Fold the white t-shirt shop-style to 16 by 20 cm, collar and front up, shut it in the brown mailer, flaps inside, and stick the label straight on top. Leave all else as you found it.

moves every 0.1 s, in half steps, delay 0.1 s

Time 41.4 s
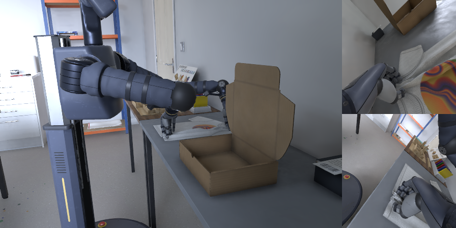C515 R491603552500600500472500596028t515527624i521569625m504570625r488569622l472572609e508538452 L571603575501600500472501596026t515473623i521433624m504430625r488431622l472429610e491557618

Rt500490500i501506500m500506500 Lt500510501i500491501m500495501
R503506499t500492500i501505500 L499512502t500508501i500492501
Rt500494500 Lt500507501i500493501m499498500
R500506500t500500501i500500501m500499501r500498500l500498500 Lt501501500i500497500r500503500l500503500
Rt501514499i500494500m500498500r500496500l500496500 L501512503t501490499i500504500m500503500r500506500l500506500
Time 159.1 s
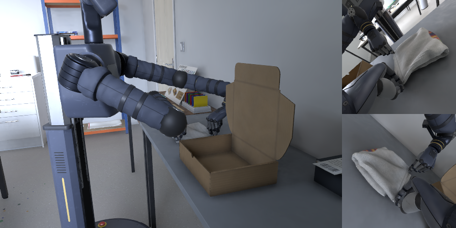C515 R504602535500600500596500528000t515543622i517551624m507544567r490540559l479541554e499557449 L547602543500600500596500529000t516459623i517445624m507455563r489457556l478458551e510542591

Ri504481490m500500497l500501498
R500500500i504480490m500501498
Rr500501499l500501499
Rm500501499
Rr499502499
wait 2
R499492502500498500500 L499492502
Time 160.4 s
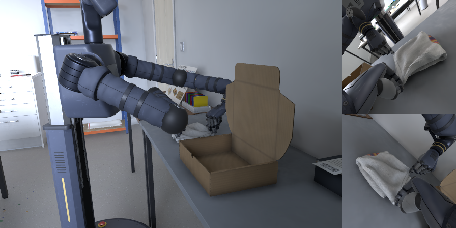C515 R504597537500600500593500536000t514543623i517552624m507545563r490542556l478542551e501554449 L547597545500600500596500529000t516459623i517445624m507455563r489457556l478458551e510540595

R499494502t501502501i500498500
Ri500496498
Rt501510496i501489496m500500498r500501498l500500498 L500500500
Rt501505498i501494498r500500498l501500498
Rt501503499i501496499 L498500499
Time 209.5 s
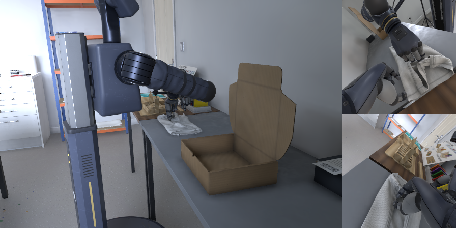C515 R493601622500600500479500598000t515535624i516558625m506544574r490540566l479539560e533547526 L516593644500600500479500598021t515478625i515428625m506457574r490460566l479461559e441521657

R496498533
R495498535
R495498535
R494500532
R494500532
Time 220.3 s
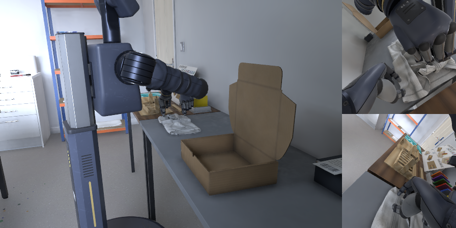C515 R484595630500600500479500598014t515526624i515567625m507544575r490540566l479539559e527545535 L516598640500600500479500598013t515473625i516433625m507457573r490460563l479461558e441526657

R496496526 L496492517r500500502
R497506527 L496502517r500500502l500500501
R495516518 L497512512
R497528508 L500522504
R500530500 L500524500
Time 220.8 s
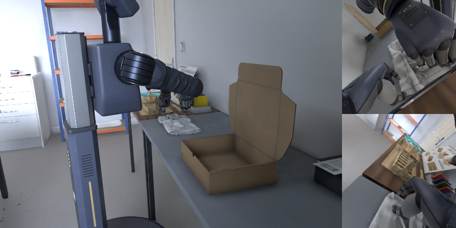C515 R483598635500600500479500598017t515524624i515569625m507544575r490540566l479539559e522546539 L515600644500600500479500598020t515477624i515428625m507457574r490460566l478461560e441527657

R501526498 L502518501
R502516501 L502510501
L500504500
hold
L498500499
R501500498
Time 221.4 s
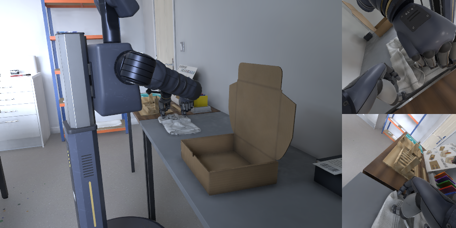C515 R483602636500600500479500598018t515524624i515569625m507544575r490540566l479539559e521548539 L515603644500600500479500598020t515477624i515428625m507457574r490460566l478461560e441528656

R500502500494500498500 L500502500497500498500
R499504502484500495500 L499502502490498496500
R499502502486500496500 L499504502490498496500
R499502502494500498500 L499504502496500500500
R500504500 L501506498
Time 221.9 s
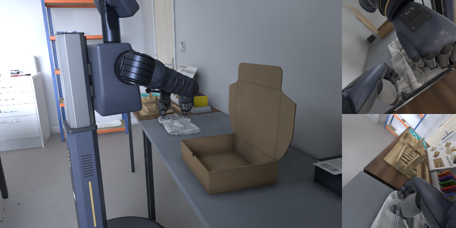C515 R483603636502600492479509597018t515524624i515569625m507544575r490540566l479539559e518546542 L515603644502600495478506597020t515477624i515428625m507457574r490460566l478461560e441530656

R501504498 Lt500501500
R501504498
Rt500501500 L500508500
R500506500t501505499i501496499m500500499 Lt500495499i501504499
Rt501514497i501487497m500500497r500500497l500500498 Lt501486497i502514497m500500498r500500498l500500498
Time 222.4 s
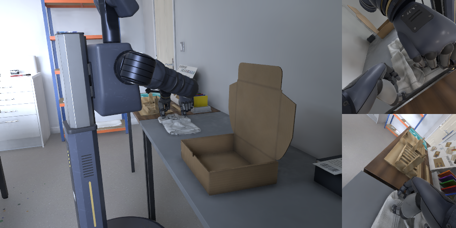C515 R483603636502600492479508597016t515525624i515568625m507544574r490540566l479539559e518546542 L515603644501600495478505597019t515477624i515429625m507457574r490460566l478461560e441530656

R501506498t502522494i503480494l501500497 L498508499t502477494i503522494m500500497r500500497l501500497
Rt502521494i503481494m500500497r500500497 Lt502479494i503520494m500500497
R500504500t501510497i501492498m500500497r500500497l501501497 L500504500t501489497i501510497m500500497r500500497l501499497
R500504500t500504499i500497500m500500497r500500497 L500504500t500496500i500503500m500500497r500500497
R500506500t500502500i500499500m500500497r500500497l500500498 L500506500t499499501i499500501m500500497l500500498
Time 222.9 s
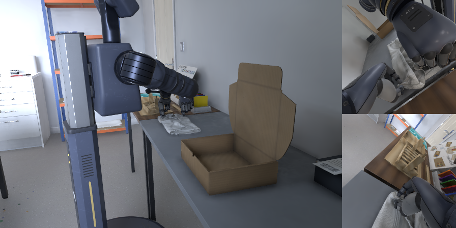C515 R483603635502600492479508597000t516538622i517556623m507544569r490540561l479540555e517546542 L515604644501600495478505597000t516461621i517445622m507457569r491460561l479460555e441531656

Rt500500501i500500501m500500497r500500497l500500498 Lt499501501i499498501m500500497r499500497l500500498
R503508499t500499501i499501501m500500497r500501498 Lt499502501i499498501m500500497l500500498
R503508499t500498501i499502501l500501499 L502510501t499503501i499497501
Rt500497501m500501500r499501501l500501500 Lt499504502i499497502m500499500r500499500
Rt500494501i499505501m500500502r500500502l500500502 Lt499508502i499494502m499499503r500500502l500500502
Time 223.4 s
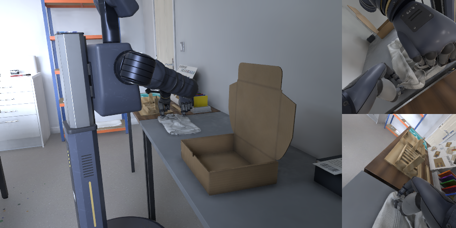C515 R483603635502600492479508597000t515537623i516558624m507544566r490541559l479540553e517546542 L515604643502600495478505597000t516462622i516443623m507456565r490460558l479460553e442531656

Rt500491502i499507502m499500507r500499506l500499505 L501508503t499511502i499491502m500500504r500499505l500501505
Rt500491502i499508502 Lt499512502i499490502m500502505r500500504
Rt500492502i499508502m500500505r500500504l500500503 Lt499511502i499491501m500502504l501500504
Rt500493501i499509501l500500502 Lt499511502i499492501m500501503r500500502
Rt500493501i499509501m500500502r500500501 Lt499511502i499494501m500500502r500500502
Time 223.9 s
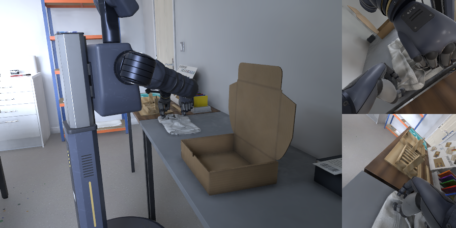C515 R483603635502600492479508597009t515529624i516562625m506544573r490540565l478540558e517546542 L515603643502600495478505597009t516469623i515433625m507458572r490460564l479461559e442531656

R502508501t500496501i499507501 Lt498509502m500499502r500500502
Rt500497501 Lt499500500i500503499
Rt500506499i500498500m500500499 Lt501490498i502513497m500499499r500500499l500500498
Rt501514496i501490497m500500497r500500498l501500498 L498510503t501481495i503521494m500500497r500500497
Rt502519494i503484495r500500497 Lt502479493i503521493m500500497l500500497
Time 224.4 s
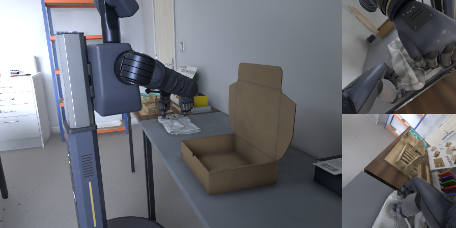C515 R483603635502600492479508597005t515533623i516561624m506544573r490540565l479539559e517546542 L515604644501600495478505597000t516461622i517443623m507457572r490460564l479460558e441531656

Rt503525490i504478491m500500497l501500497 Lt501484494i502515494m500500497r500500497
Rt503522491i504480491m500500497r500500497 L500508500t501487495i502512496m500500497r500500497l501499498
R503506499t503524489i503478489m500500497r500500497l500500498 Lt502484494i503514495m500500497l501499498
Rt504526488i505477489m500500497r500500497l500500498 Li503515494m500500497r500500497l500499498
Rt504526488i505476488m500500497r500500497l500501498 Lt501482493i502517493m500500497l500500498
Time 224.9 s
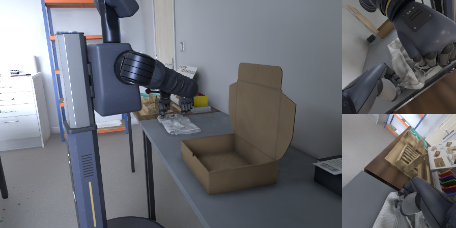C515 R483604635502600492479508597000t516539622i517555623m506544568r491540560l479540555e517546542 L515604644502600495478505597000t517460622i518443623m507457567r490460560l479459554e441531656

Rt504526488i505475488m500500497l500501498 Lt501482493i502517493m500500497r500499497l500500498
R502508501t504527487i505475487m500500497r500501498l500501498 Ll500499498
Rt504528487i505474487m500500497l500501498 Lt502481492i503518492m500499498l500499498
Ri505474486r499501499 Li502519492r499499499
Rt504528486m500501498r499501499l500501499 Lm500499499
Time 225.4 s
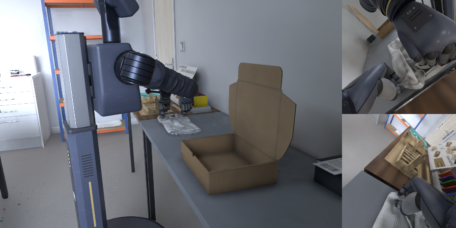C515 R483603635502600492479508597000t515540622i517555623m507544564r490541557l478541552e517546542 L515604643502600495478505597000t516459622i517443623m507456563r490459557l478458551e441531656

R503506499t504529486i505473486 Lr500498499
Rr500501499
Rr500501499
Ri505472485r500502499
Rt504529485
hold
L496508502
R502508501
hold
Ri505472485
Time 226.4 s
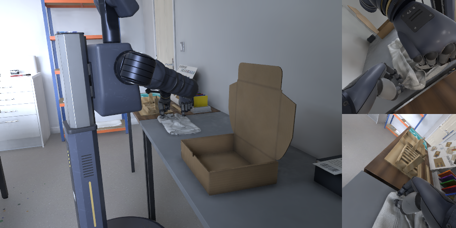C515 R483603635502600492479508597000t515540623i517555624m507545563r490543556l478542551e517546542 L515604643502600495478506597000t518460623i521444624m507455563r490457556l478458551e441531656

R503508499
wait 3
R504498498502500501500 L500498500502500501500
R503486495504500500500 L498486499503500502500
R504472493509500501500t504530485 L500470496506502502500
R502460489511500502500 L503458492506502502500t500480492
R502458485508500503500 L504456483506500502500
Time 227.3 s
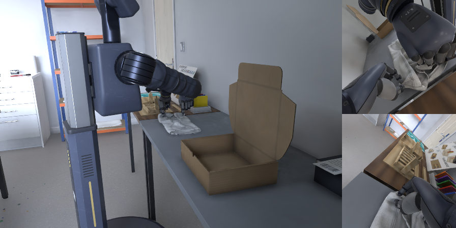C515 R483598634501600498479503598000t515540623i517556624m507545563r490543556l478542551e522546539 L515598643500600498479502598000t518460623i521444624m507455563r490457556l478458551e440527657

R506462480 L505462477t500480491i498519491
R508466477502500501500 L506466475t500480491
R507468474 L507468471e502480501
R507468471 L507468467i496518492
R508468469 L508470465t503480491
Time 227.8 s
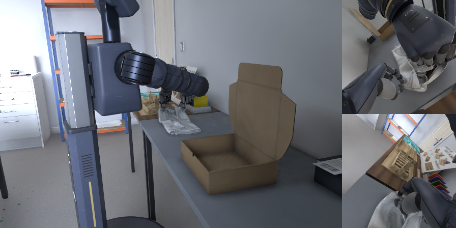C515 R485588628500600500479500598000t515540623i517556624m507545563r490543556l478542551e529542533 L517588635500600500479500598000t513458622i522446624m507455563r490457556l478458551e440522657

R509470470 L507470467i498518491
R508472472 L508470469t508479491i503519491
R505476477e520478487 L506474475t507479491
R504480483e517474492 L505480482
R501490491i506471485e509482496 L500490488
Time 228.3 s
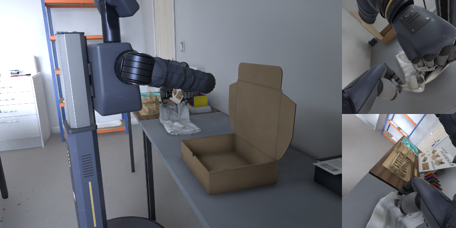C515 R487581621500600500479500598000t515540623i517556624m507545563r490543556l478542551e535537529 L519581628500600500479500598000t509459622i516445624m507455563r490457556l478458551e440520657

hold
R500500500i506471484
Rt504531484i506471484
hold
hold
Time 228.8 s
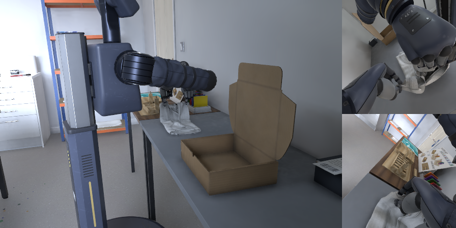C515 R487580620500600499479501598000t515540623i516555624m507545562r490543556l478542551e535537529 L519581628500600500479500598000t509459622i516445624m507455563r490457556l478458551e440519657

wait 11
R497500501 L499500502 B500500498
R496500502500498500500 L495500504 B500500495
R493500503 L494500506500498500500 B500500491
R493500503500498500500 L491500506 B500500488
R490500505500498500500 L488500507502498501500 B500500485
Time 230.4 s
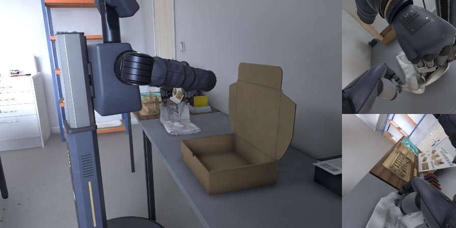C515 R488580620500600499480501598000t514540623i516556624m507545562r490543556l478542551e535537527 L520581627500600500480500598000t509459622i516445624m507455563r490457556l478458551e442520658

R486500508500496500500 L484500511502496501500 B500500483
R479500510500494500500 L480498516500494500500e474490507 B500500481
R475500513500494500500 L477498521500492500500 B500500480
R474498514500492500500 L474500522500492500500 B500500479
R474500514500492500500i506470483 L472500522500492500500 B500500478
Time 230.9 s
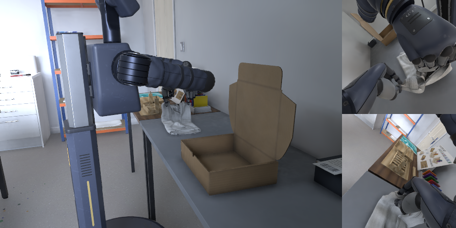C515 R490581619500600499482501598000t514541623i516556624m507545562r490543556l478542551e532536524 L522581625500600500481500598000t509459622i516445624m507455563r490457556l478458551e445518659

R473500516502492501500 L469500526500492500500 B500500478
R471500515502492501500 L469500526500492500500 B500500480
R471498515500492500500 L469500526500492500500 B500500481
R471500515500492500500 L471500524500494500500 B500500483
R474500514500492500500 L473500521499494502500 B500500485
